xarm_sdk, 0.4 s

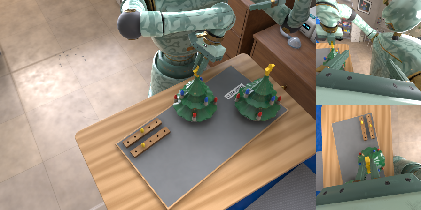R 485 -140 263, 12 -40 -91, -95 -30 1, 12. L 322 142 377, -29 -94 -16, -96 29 3, 110. Base. Camera 1138 -502 1115, -54 17 -82, 36 93 -5
right.set_servo_cartesian([485.4, -139.9, 263.4, 179.5, -24.8, -72.4])
right.set_gripper_position(89)
left.set_servo_cartesian([321.9, 142.1, 377.4, 169.3, -80.8, -96.3])
left.set_gripper_position(850)
base.move(0.0, 0.0, 0.0)

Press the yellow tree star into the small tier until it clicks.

right.set_servo_cartesian([485.7, -140.1, 263.3, 179.4, -24.9, -72.4])
right.set_gripper_position(197)
base.move(0.0, -0.1, 0.0)
